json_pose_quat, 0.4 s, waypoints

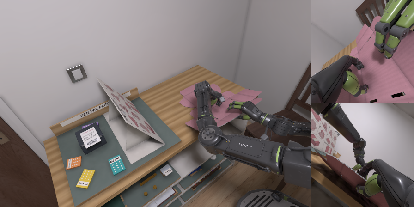R 457 36 75, 80 19 -57, 54 17 82, 31, tips 14 24 124, 24 70 125, 6 70 125, -10 40 66, -21 39 59. L 572 40 26, 2 -1 -100, -17 99 -1, 53, tips 10 -15 123, 22 -83 125, 6 -85 125, -10 -41 65, -21 -39 58. Base. Camera 29 669 785, 68 -32 -66, -51 -85 -12
{"right": {"position": [0.457, 0.036, 0.075], "rotation": [0.297, 0.535, 0.706, 0.358], "gripper": 0.031, "thumb": [0.014, 0.024, 0.124], "index": [0.024, 0.070, 0.125], "middle": [0.006, 0.070, 0.125], "ring": [-0.010, 0.040, 0.066], "little": [-0.021, 0.039, 0.059]}, "left": {"position": [0.572, 0.040, 0.026], "rotation": [0.007, -0.084, 0.996, -0.007], "gripper": 0.053, "thumb": [0.010, -0.015, 0.123], "index": [0.022, -0.083, 0.125], "middle": [0.006, -0.085, 0.125], "ring": [-0.010, -0.041, 0.065], "little": [-0.021, -0.039, 0.058]}, "base": [0.000, 0.000, 0.000]}

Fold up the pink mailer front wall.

{"right": {"position": [0.447, 0.036, 0.073], "rotation": [0.295, 0.535, 0.705, 0.360], "gripper": 0.014, "thumb": [0.014, 0.034, 0.122], "index": [0.023, 0.070, 0.125], "ring": [-0.010, 0.040, 0.067], "little": [-0.021, 0.039, 0.060]}, "left": {"position": [0.568, 0.043, 0.009], "rotation": [0.000, -0.083, 0.997, 0.003], "gripper": 0.060, "thumb": [0.015, -0.009, 0.125], "index": [0.023, -0.085, 0.126], "middle": [0.006, -0.084, 0.126], "little": [-0.021, -0.040, 0.058]}}
